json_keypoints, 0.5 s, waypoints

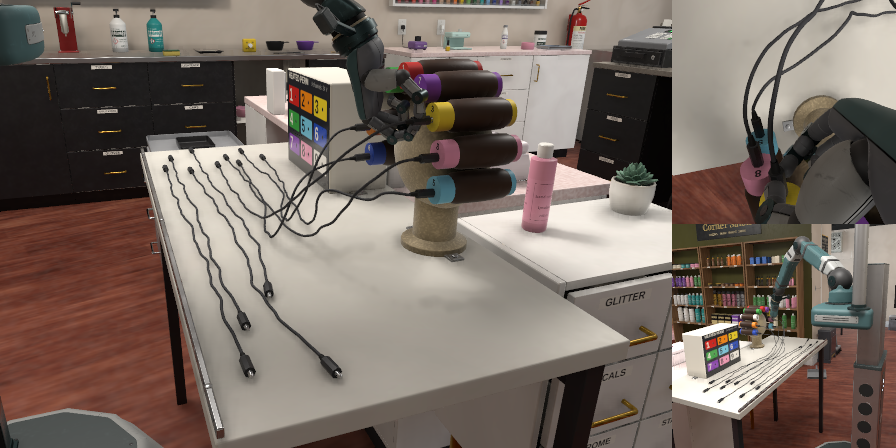R 641 -376 224, 63 -68 -36, -4 44 -90, 2, tips 20 33 108, 19 55 109, 7 45 63. Camera 254 -1035 370, 34 87 -36, 93 -36 2
{"arm": {"points": [565.2, -293.6, 267.9, 641.7, -380.4, 234.3, 640.7, -370.6, 214.1], "thumb": [19.7, 32.7, 107.9], "index": [18.8, 55.2, 108.6], "middle": [6.7, 45.1, 62.8]}}

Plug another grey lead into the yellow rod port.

{"arm": {"points": [578.3, -295.2, 269.1, 654.9, -381.6, 235.0, 654.1, -372.9, 217.0], "thumb": [21.2, 56.7, 89.9], "index": [24.8, 31.2, 89.4], "middle": [6.7, 45.2, 62.8]}}
